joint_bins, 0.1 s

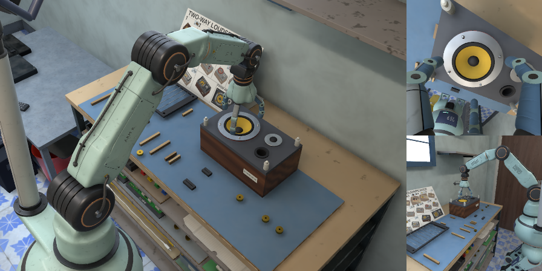R joints -4 34 78 0 61 97, 572 39 185, 0 1 -100, -6 -100 -1, 124, tips 0 -70 147, 61 35 147, -61 35 147. Torso joints 288. Base. Camera -233 -644 1115, 49 52 -70, 73 -68 0

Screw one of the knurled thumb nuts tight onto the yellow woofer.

130 124 133 128 126 109 193 128 130 128 124 126 128 131 126 128 128 128 128 128
